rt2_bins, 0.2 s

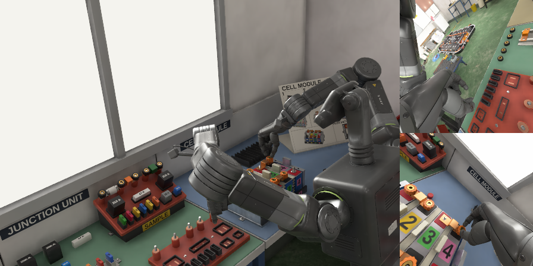R 445 -82 992, 0 -1 -100, 99 12 -1, 1, tips 15 35 124, 16 59 126, 6 43 75, -10 40 66, -21 39 60. L 328 331 1005, 0 0 -100, 83 -56 0, 20, tips 15 -22 124, 15 -71 126, 7 -43 74, -10 -40 66, -22 -39 59. Base. Camera -412 1020 1724, 68 -61 -41, -69 -72 -8

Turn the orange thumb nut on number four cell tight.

0 128 128 128 129 128 202 252 128 128 128 128 128 128 128 128 128 128 128 128 128 128 128 128 128 128 128 128 128 201 128 128 128 128 128 128 128 128 128 128 128 128 128 128 128 128 128 128
